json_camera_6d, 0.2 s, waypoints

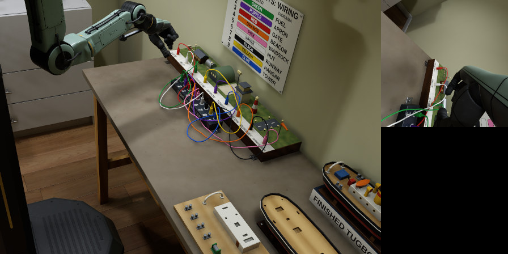R -75 -293 1645, 54 71 46, 11 -60 79, 20, tips 22 29 129, 23 84 131, 8 52 89, -13 48 80. Base. Camera 916, 10 -79 -60
{"arm": {"position": [-0.075, -0.293, 1.645], "rotation": [-0.837, 0.376, 0.399, 0.111, -0.597, 0.795], "gripper": 0.020, "thumb": [0.022, 0.029, 0.129], "index": [0.023, 0.084, 0.131], "middle": [0.008, 0.052, 0.089], "ring": [-0.013, 0.048, 0.080]}, "base": [0.000, 0.000, 0.000]}

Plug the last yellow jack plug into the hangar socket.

{"arm": {"position": [-0.118, -0.315, 1.643], "rotation": [-0.846, 0.311, 0.434, 0.192, -0.581, 0.791], "gripper": 0.020, "thumb": [0.023, 0.029, 0.129], "index": [0.023, 0.085, 0.131], "middle": [0.008, 0.053, 0.089], "ring": [-0.013, 0.048, 0.079]}, "base": [0.000, 0.000, 0.000]}
